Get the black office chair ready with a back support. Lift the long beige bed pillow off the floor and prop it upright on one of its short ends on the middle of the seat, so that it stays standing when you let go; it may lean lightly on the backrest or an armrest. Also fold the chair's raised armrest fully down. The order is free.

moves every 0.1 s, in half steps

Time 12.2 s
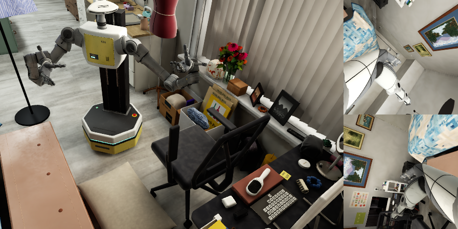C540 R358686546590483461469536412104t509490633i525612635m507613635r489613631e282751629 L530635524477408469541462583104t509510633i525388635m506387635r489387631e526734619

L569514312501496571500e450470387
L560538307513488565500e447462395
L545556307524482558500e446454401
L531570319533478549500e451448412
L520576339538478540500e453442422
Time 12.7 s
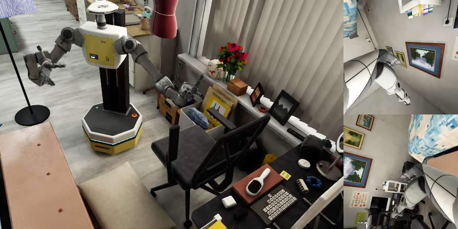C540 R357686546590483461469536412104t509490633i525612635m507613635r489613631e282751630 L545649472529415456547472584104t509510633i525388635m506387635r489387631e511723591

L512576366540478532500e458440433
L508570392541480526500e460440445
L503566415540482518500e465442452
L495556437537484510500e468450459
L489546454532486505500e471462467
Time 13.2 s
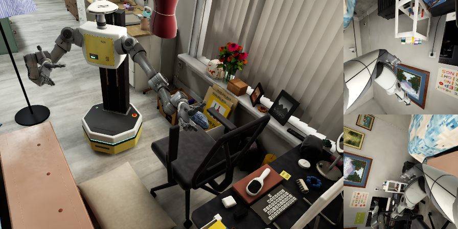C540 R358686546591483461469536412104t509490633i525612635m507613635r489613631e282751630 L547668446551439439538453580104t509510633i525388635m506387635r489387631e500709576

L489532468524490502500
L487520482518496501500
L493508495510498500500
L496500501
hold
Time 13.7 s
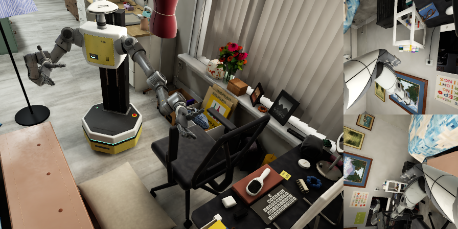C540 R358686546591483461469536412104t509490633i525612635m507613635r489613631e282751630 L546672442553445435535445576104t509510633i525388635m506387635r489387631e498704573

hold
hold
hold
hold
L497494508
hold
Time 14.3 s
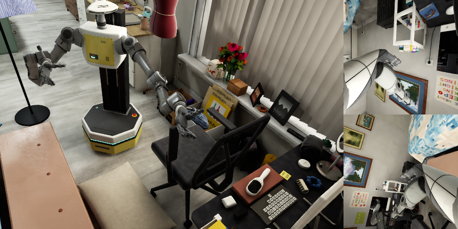C540 R358686546591483461469536412104t509490633i525612635m507613635r489613631e282751630 L546672443553445435535445575104t509510633i525388635m506387635r489387631e498704574

L497494508
hold
hold
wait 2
L500494502502498502500
L500492502508496503500
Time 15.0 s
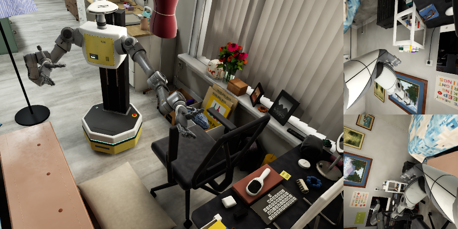C540 R358686546591483461469536412104t509490633i525612635m507613635r489613631e282751630 L546672443554447435535444575104t509510633i525388635m506387635r489387631e498704574

L502488502516494504500e497474491
L502490502523492508500
L498494502531494509500
L495504507541494510500
L489518517551496510500e508436499
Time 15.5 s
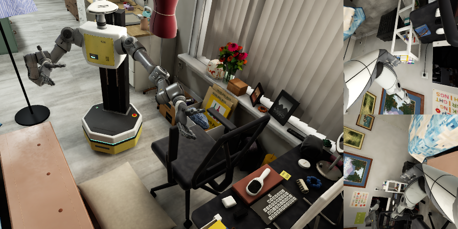C540 R358686546591483461469536412104t509490633i525612635m507613635r489613631e282751630 L546673442561470427535427559104t509510633i525388635m506387635r489387631e501695573

L481532530559500511500e514432504
Re500500500 L477546547567506510500e513428506
Re500500500 L470556566575510511500e511428508
L467562586579516512500e511432510
L464560604581520514500e507434509
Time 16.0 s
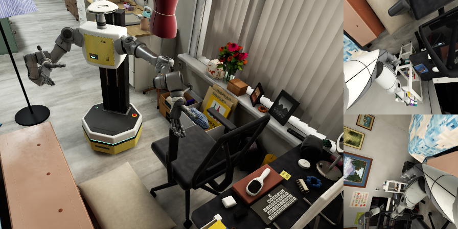C540 R358686546591483461469536412104t509490633i525612635m507613635r489613631e282751630 L539691458554527420543410499104t509510633i525388635m506387635r489387631e508678578

L466556618580522516500e504438513
L467546623574524517500e502448510
L472534621566524518500e503458509
L475522612558520517500e499468506
L482512594548518515500e496476501
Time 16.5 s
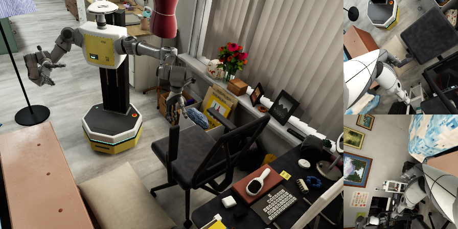C540 R358686546591483461469536412104t509490633i525612635m507613635r489613631e282751629 L531704490533575443547435440104t509510633i525388635m506387635r489387631e513665585

L486506569534514513500e493480495
L490502541521508509500
L495498519
hold
hold
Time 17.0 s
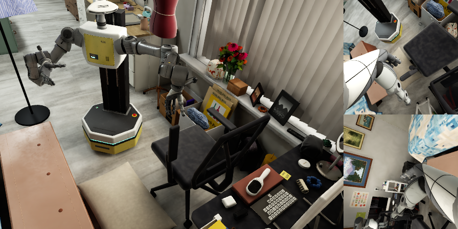C540 R358686546591483461469536412104t509490633i525612635m507613635r489613631e282751630 L530705498526584452546446430104t509510633i525388635m506387635r489387631e514662586

hold
hold
L498498502500500500500
hold
L498498500
hold
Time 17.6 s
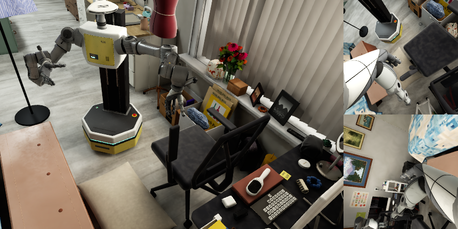C540 R358686546591483461469536412104t509490633i525612635m507613635r489613631e282751630 L530705498526584452546446430104t509510633i525388635m506387635r489387631e513662586

hold
L497496504
Lt500499500i500501500m500501500r500501500
L495510503t501496501i500504501m500505500r500505500
L494526501502500500500t501494500i500506500m500506500r500506500
L494544499502498500500t501492500i500508500m500508500r500508500
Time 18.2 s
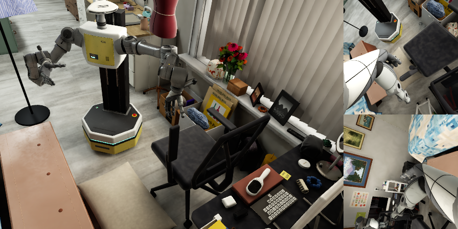C540 R358686546591483461469536412104t509490633i525612635m507613635r489613631e282751630 L529708497526584453547446430098t509506634i525392636m506392635r489391631e513664585

L492558497504498501500t502491500i500509500m500509500r500509500
L492562497t502490500i500509500m500510500r500510500
L494560497t502490500i500510500m500511500r500510500
L498554498500500500500t502489500i500511500m500511500r500511500
L501546496t502489500i500511500m500511500r500511500
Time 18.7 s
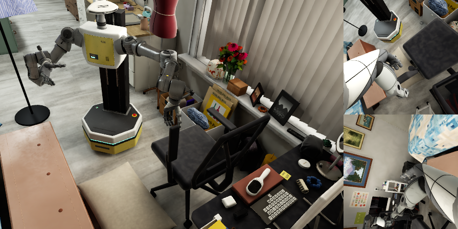C540 R358686546591483461469536412104t509490633i525612635m507613635r489613631e282751630 L528724496526585455547448429067t512491634i525407635m506407635r489406631e513671584

L501540496t502489500i500511500m500511500r500511500
L502536498t502490500i500511500m500511500r500511500
L502528500t501491501i500511500m500511500r500511500
L500520500t501493501i500505500m500505500r500505500e489508490
L498510502t500498500i500504500m500504500r500504500
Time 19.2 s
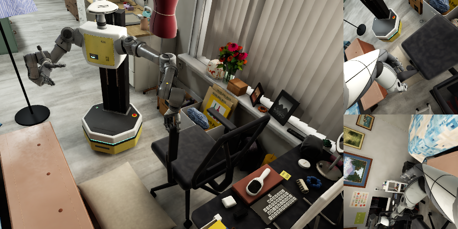C540 R358686546591483461469536412104t509490633i525612635m507613635r489613631e281751630 L529734494526585455547448429037t514477634i525424636m506423635r489423631e512675582

Lm500501500r500503500
Lt500494498i500504499m500502499r500506500
Lt501488497i499506498m500503499
Lt502479495i499511497m500505498
Lt502471491i499515496m500507498
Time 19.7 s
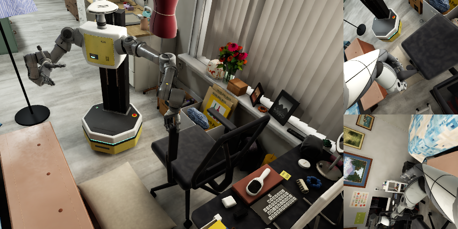C540 R358686546591483461469536412104t509490633i525612635m507613635r489613631e282751630 L529734494526585455547448429027t515471632i524428634m506427634r489428631e512675582

Lt502474492i499516495m500507498
L500498502t501475492i498519494m500509497r500506498
L500498502498498498500t501476492m500510497
Lt501476492
Lt501476492i498519494
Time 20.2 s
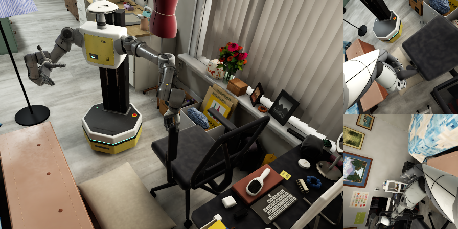C540 R358686546591483461469536412104t509490633i525612635m507613635r489613631e282751630 L529734495525586457548450428024t516468632i525428635m507427634r489429631e511675581

Lt501476492
Lt501476492
L497500508492500497500t501476492
L489502519491500495500t501476492
L481506532487500492500t501475492
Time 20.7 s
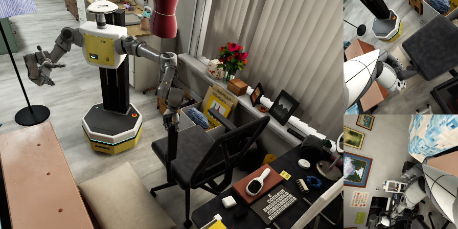C540 R358686546591483461469536412104t509490633i525612635m507613635r489613631e282751630 L527735497526585455547448429024t516469632i524429635m507428634r489429631e514674584

L475508543485500490500t500475492
L470514550485500492500t500475492r500504499
L466520553485498492500t500475492
L465526555485498492500t500475492i499516495m499507498
L466532553487500492500t500474492
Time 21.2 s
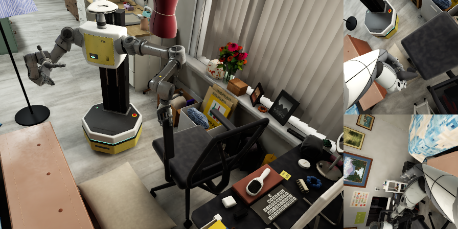C540 R357686546591483461469536412104t509490633i525612635m507613635r489613631e282751630 L519737509533577445543436436022t515470632i525433634m506430634r489431630e527670600

L466538550487500494500t500474491i499513495
L467544548489500494500t500473491m500504499
L465546545489500494500t501472490i498509496m500502499
R500500500 L465550543491500495500t501471490i498508498m500501500
L467554542491500495500t503471490i498508498m500502500r500502500
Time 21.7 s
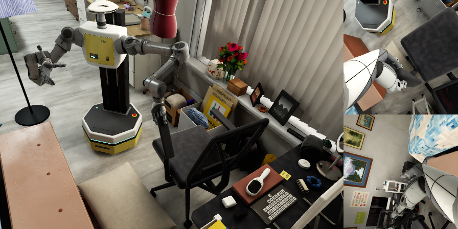C540 R358686546591483461469535412104t509490633i525612635m507613635r489613631e282751630 L512746521538569438538427443019t515470633i524436633m506433633r489432630e533669611

L468556538491500495500t502472490i499509497
L471560534493502495500t502472490m500502499
L473560532493502495500t502474491i499511496m500503498r500504499
L475560531493502495500t502475492m500504498
L475560531492502497500t502476492i498513495e501522494
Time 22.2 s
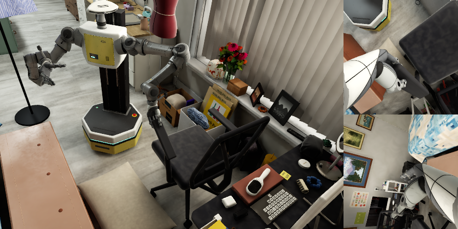C540 R358686546591483461469536412104t509490633i525612635m507613635r489613631e282751630 L506760530542560432533420450019t516467632i525433634m506431634r489431631e535672613

L478564527492500497500t501477492i498514495r500505498e500526490
R498498502 L480566523492500497500t501477492r500506498
L483568520494502497500t501478492i498515494
L487568516494502497500t501478493m500506497
L490566513494500497500t501479494r500508497
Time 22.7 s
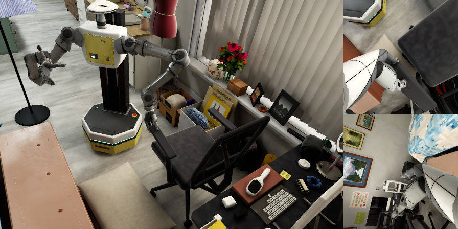C540 R357686546591483461469536412104t509490633i525612635m507613635r489613631e282751630 L502776534545552427529414457020t516468631i524432634m507431634r489430632e535681611

L492564511498500500500t501478493
L495556507500502500500t501476492r500507498
L497544506t502474492i499514495m499505498r500506498
L497528506504502503500t502473492m499504498r500504498
Lt503470491i500511496m500503499r500501499
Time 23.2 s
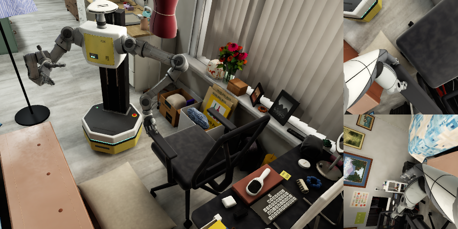C540 R357686546591483461469536412104t509490633i525612635m507613635r489613631e282751630 L501784535546547425526412461023t515473633i523435633m506433633r489433631e534689610

L499516504t503469490m500502499
Lt503468490r500503499
Lt502472492r500504499
Lt501478495i500500499m500499500r500503499
Lt498497502i502473500m500484501r500493501
Lt493537499i504442492m501452496r500469500
R502500500 L502512500t492555487i500430480m500439487r500444491
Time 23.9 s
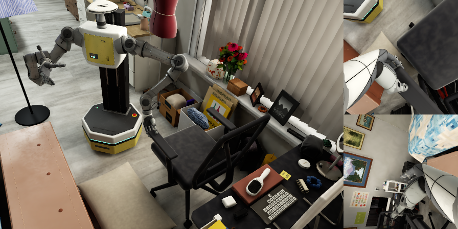C540 R357686546591483461469536412104t509490633i525612635m507613635r489613631e282751630 L501785536545549425527413459057t513485636i526408634m506414634r489423632e534689610

Lt493554480i498452481m500444479r500435478
Lt497530484
Lt499512490i499492494r500479486
Lt500505495i500496496m500495496r500493494
Lr500498497
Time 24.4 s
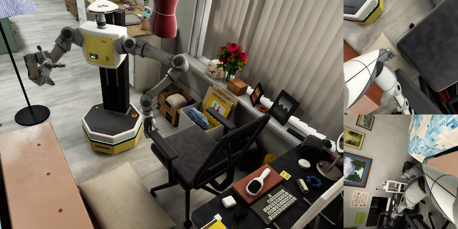C540 R358686546591483461469536412104t509490633i525612635m507613635r489613631e282751630 L502786536545550426528414458104t506538616i525358613m506358613r489358610e534689609

L495498509t500498501i500504504m500504504r500504503
L485498522
L472498540t500499501i500503503m500503503r500503503
L459498555500498500500t500496502i500504503m500504503r500504504
L447504559498494498500t500494506i500506506m500506506r500507506
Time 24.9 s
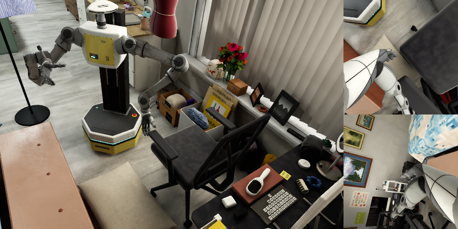C540 R358686546591483461469536412104t509490633i525612635m507613635r489613631e282751630 L496786543545550426528414458104t506537617i524362616m506362617r489362613e535690611

L435516553498490498500t501490509i500509508m500509508r500510509
L423530541498484498500t501489508i500511509m500511509r500511509e470568459
L413542527497476495500t501489505i500511508m500511508r500511508e448590440
L407548514495470493500t501491504i500506504m500505504r500505504e428606430
L402552507495468493500t501494502i500506503m500505503r500505503
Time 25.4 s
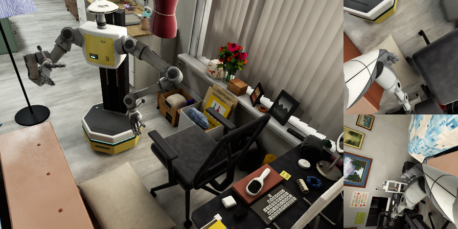C540 R358686546591483461469536412104t509490633i525612635m507613635r489613631e282751629 L476795553559546434532411466104t507521628i524377629m506377629r489377625e524710599

L402556505495468493500t501496501i500503502m500503502
L404556506495472493500t498504498i500505502m500504501
L404556506495474493500t499505497i501500500m500501500
R500498502 L404554506495478493500t500501499i501500500m500500501
L406554508495482493500i500499500
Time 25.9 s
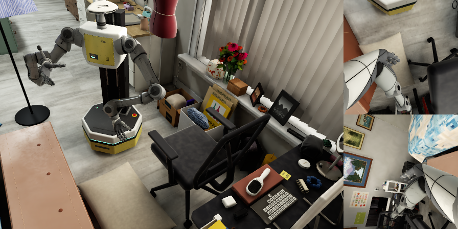C540 R357686546591483461469536412104t509490633i525612635m507613635r489613631e282751629 L451810555578538450532408479104t507521627i525380630m506380631r489380627e496736587

L406556508497486493500t500496502
L405556510497490493500t500490503i499506502m500504500
L407556510495494493500t500498501i500500501m500501500
L409556513495500493500i500499500
L409558515495506493500m500498500
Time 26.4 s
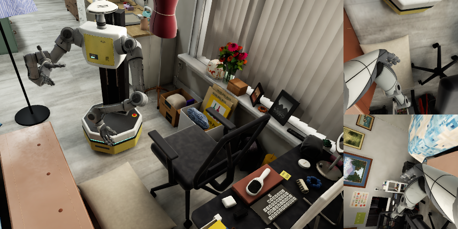C540 R357686546591483461469536412104t509490633i525612635m507613635r489613631e282751629 L426826558585530456526405485104t508516629i525381631m506381632r489380627e466752587

L409558517495514493500
L409558517493520493500
L412556517493522495500e395522527
L418554520495526495500e402518534
L431546516495526495500e418514536
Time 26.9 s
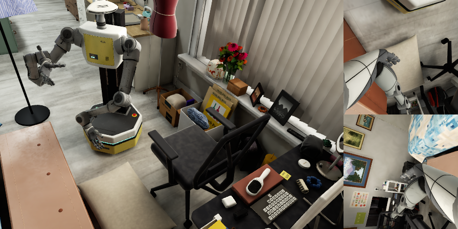C540 R357686546590483461469536412104t509490633i525612635m507613635r489613631e282751629 L402841562579520442516402488104t508517629i525381631m506380632r489380627e436760595

L450534513496520497500
L471522508498512500500
L487510504
hold
L502500502502502500500
